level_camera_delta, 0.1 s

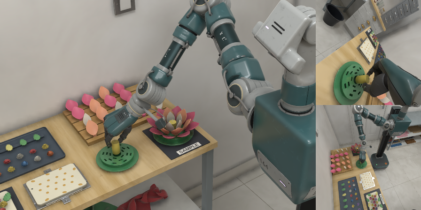R -185 967 1191, -24 93 29, -84 -5 -53, 10, tips 15 29 124, 15 65 125, 7 44 65, -10 42 57, -22 41 52. Base. Camera 1035, -3 57 82, 100 5 0

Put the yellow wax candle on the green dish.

R501501499501500500490t500506499i502493498m500500500r500500500l500500500 B500500500
